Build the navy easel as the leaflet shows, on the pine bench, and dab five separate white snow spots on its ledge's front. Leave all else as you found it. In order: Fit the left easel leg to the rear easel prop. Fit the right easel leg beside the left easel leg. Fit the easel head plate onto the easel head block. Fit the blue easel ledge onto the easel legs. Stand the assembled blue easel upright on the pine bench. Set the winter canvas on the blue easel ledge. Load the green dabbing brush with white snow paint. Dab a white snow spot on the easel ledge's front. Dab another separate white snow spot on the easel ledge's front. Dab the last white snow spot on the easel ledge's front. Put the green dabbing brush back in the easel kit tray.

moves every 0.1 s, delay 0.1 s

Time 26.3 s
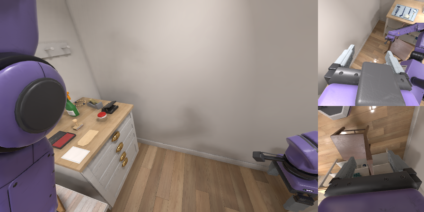C535 R606609288519598494530500595094e629552214 L518468317571566525512523403094e459508273 E517534

B520499492
B515499494
B510499496
B505499498
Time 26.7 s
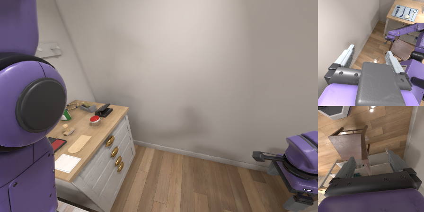C535 R606609288519598494530500595094e629552214 L518468317571565525512523403094e459508273 E517534

B504499499
B510499498
B520499498
B530500502
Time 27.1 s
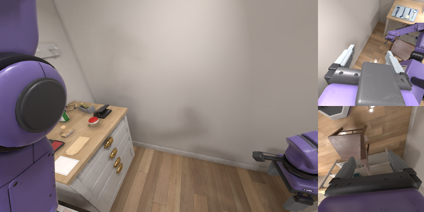C534 R606609289519598495530499595094e630552216 L517468316572565525512524404094e460509275 E517534

B539500506
B546500505
B553500505
B559500506
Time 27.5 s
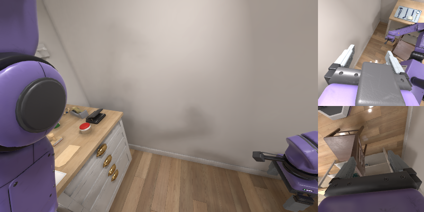C534 R606609288519598494530500595094e629552215 L518468317571565525512523404094e460508273 E517534

B564501505
B567501505
B569501503
B571501502
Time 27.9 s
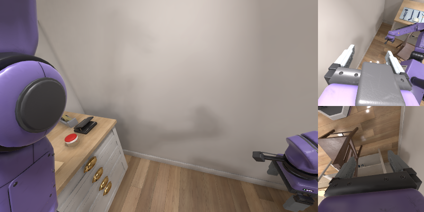C534 R606609288519598494530500595094e629552214 L518468317571565525512523404094e459508273 E517534

B571501502
B569501502
B566501501
B562501500
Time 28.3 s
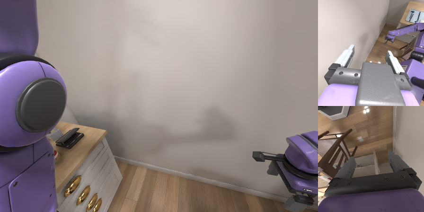C535 R606609288519598494530500595094e629552214 L518468317571565525512523403094e459508273 E517534

B557501499
B551501499
B543501498
B535501498
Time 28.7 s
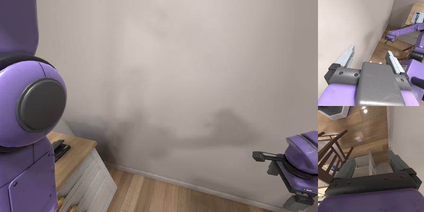C535 R606610288519598494530500595094e629552214 L518468317571566525512523403094e459508272 E517534

B527500498
B518500498
B508500499
hold
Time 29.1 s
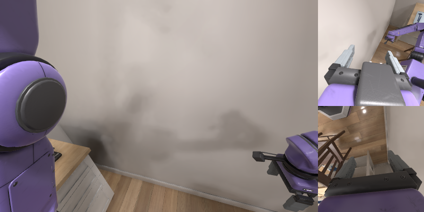C535 R606610288519598494530500595094e629552214 L518468317571566524512523403094e459508272 E517534

hold
hold
hold
hold
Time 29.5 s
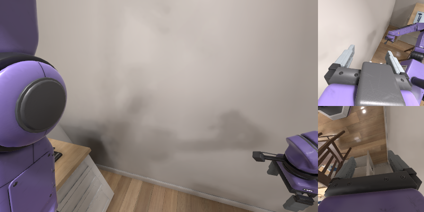C534 R606609288519598494530500595094e629552215 L518468316572565525512523404094e460508273 E517534

B500500499
B502500495
B505500488
B508500480
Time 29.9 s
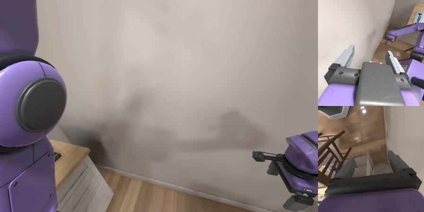C534 R606609288519598494530500595094e630552215 L518468316572565525512523404094e460508274 E517534

R501501501 B511500473
B515500466
B518499459
R501500500 L501500500 B520499453
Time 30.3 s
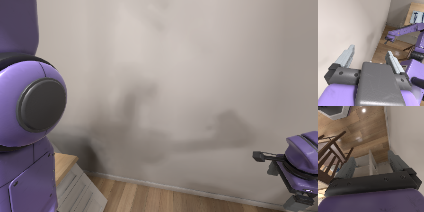C534 R606609288519598494530500595094e629552214 L518468317572565525512523404094e460508273 E517534

R501500499 B522499448
B524499443
L501500500e499502506 B526498437
B529498432
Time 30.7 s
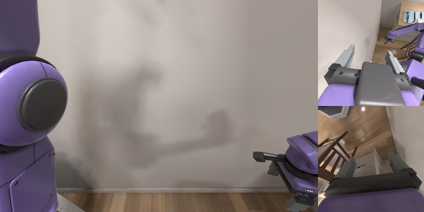C534 R606609288519598494530500595094e630552214 L518468316572565525512523404094e460509274 E517534

B531498429
B532498425
L501500500 B533497421
B535497418
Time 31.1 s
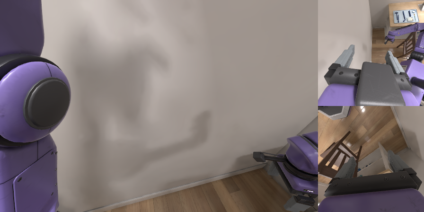C535 R606609288519598494530500595094e630552214 L518468316572565525512523403094e460509275 E517534

R501500499 B536497418
B536497417
B536497416
B536497415
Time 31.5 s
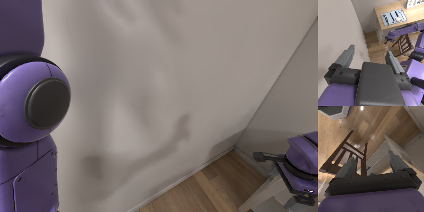C534 R606609288519598494530500595094e629552216 L518468316571565525512523403094e457509272 E517534

B536497415
B536497416
B535497419
B534497421
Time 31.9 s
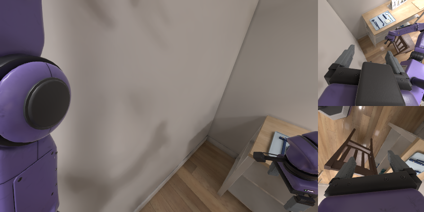C534 R606609288519598494530500595094e629552214 L518468316571565525512523403094e459509275 E517534

B533497424
B531497427
B529497431
B528498436
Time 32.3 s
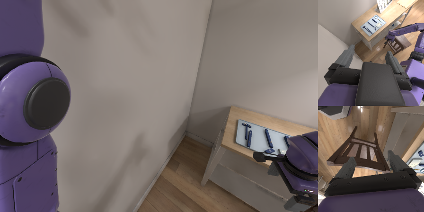C535 R606609288519598494530500595094e629552214 L518468316571565525512523403094e459509275 E517534

B526498442
B523498446
B521498451
B518498458
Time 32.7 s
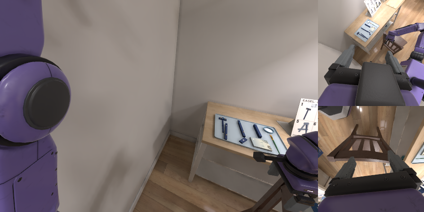C535 R606609288519598494530500595094e629552214 L518468316571566525512523403094e459509275 E517534

L499499499 B515499464
R499499500 B512499470
Le500499496 B510499476
B507499483
